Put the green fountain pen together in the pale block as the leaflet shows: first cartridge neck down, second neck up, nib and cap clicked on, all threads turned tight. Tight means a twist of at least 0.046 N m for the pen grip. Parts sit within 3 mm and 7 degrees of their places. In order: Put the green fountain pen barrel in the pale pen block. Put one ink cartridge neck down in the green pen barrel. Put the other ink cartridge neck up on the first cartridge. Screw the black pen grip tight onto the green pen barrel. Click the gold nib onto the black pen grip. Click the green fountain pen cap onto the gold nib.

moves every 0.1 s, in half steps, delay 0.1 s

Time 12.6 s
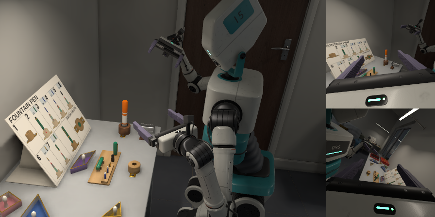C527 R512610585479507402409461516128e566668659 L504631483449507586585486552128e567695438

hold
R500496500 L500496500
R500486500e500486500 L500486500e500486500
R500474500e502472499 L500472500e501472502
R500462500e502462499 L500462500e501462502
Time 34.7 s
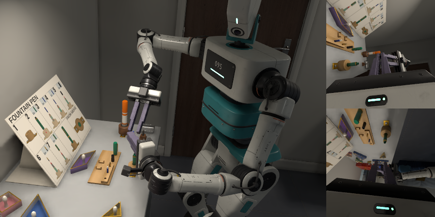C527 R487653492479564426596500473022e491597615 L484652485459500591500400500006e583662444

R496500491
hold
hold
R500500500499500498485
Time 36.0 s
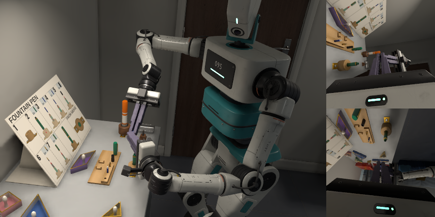C527 R487653490479564426596500473006e490597613 L484652485459500591500400500006e583662444

R500500500500500500506
L500500500500500500516
hold
hold
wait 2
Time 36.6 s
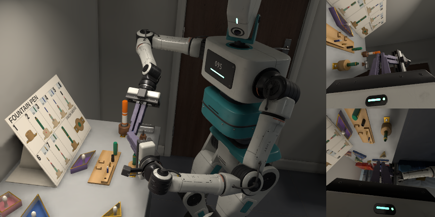C527 R487653490479564426596500473006e490597613 L484652485459500591500400500012e583662444

hold
L499500498
L496500488
R501500502 L494500477
R504500512 L490502465495502503500
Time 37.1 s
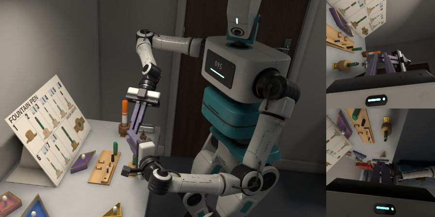C527 R487653490479564426596500473006e490597613 L484652485459500591500400500022e583662444

R506500523 L485504461489504508500
R507502527500506493500 L484512474474510518500
R507504527500516483500 L485520493459518529500
R504506517501528470500 L485524503451520534500
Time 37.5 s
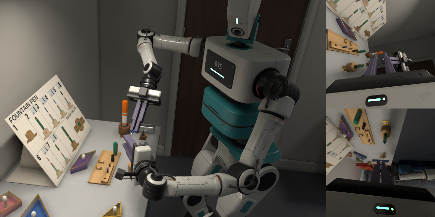C527 R488653494479564426596498471006e491597617 L481653478463507592507401510022e577657440

R502508506500538458500 L485526503449520536500
R501510502501544453500e493504480 L484528501449520536500
R500510503501546453500e493500480 L483526500448520534500e469470495
R501508502501544453500 L483526500449522536500e473476497
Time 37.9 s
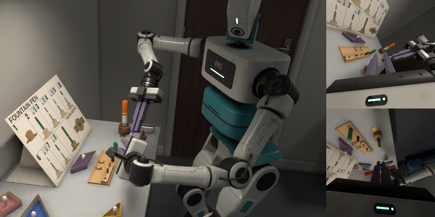C527 R488655496479570432581473447006e491599616 L478659478472533590536417541022e569649436

R500508500501544453500 L482526498449522536500
R500508500501544453500 L481524497449520536500
R503508500500544454500 L481522497449520536500
R503508500500544454500 L479522498449520536500
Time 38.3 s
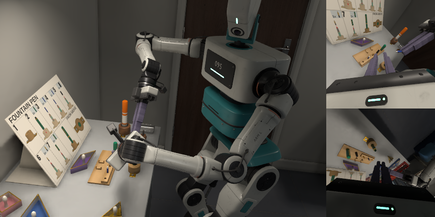C527 R488656496483577438550452427006e490600612 L474664478474555579560445558022e564644435

R502508499501544453500 L478524496451520534500
R503510498501544453500 L479530498459516529500
R502512496501544453500 L481540501469512522500
R501510494500544454500 L486554508483508514500
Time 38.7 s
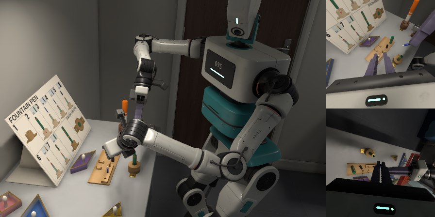C527 R489659496493582444498443418006e489602609 L469670477466575557580490560022e563642434

R501512494500544454500 L491562511e507524520
R501512494500544454500 L494552509498500501500
R503512493501544453500 L496534505
R501510492501544453500e500510493 L498516504
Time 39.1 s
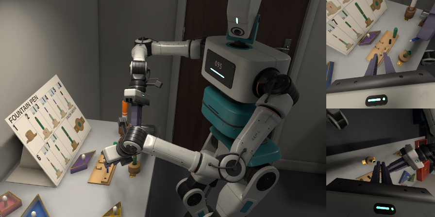C527 R489661495504583444452453426006e489606607 L467682479464577552582500557022e564646437

R501510492501544453500
R501510492500544454500
R500510490501544456500
R500512493501540460500
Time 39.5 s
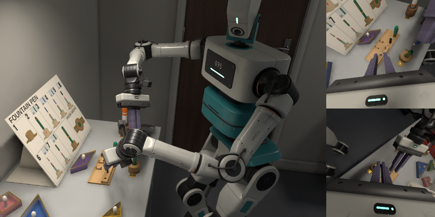C527 R490663493514580442417478448006e489609607 L467684479463577552582501557022e565646438

R500514493500532468500
R499520496499518481500
R500522500
R500514500
